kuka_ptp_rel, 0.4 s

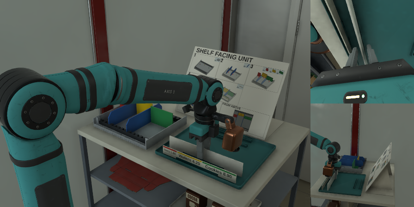R joints 3 -7 115 0 71 80, 571 -24 40, 0 0 -100, 99 12 0, 28. Camera -188 -601 658, 62 66 -42, 72 -69 -2

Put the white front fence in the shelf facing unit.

PTP_REL {A1 0.02, A2 0.14, A3 -0.11, A4 0.02, A5 0.05, A6 -0.03}
GRIP(0.1)
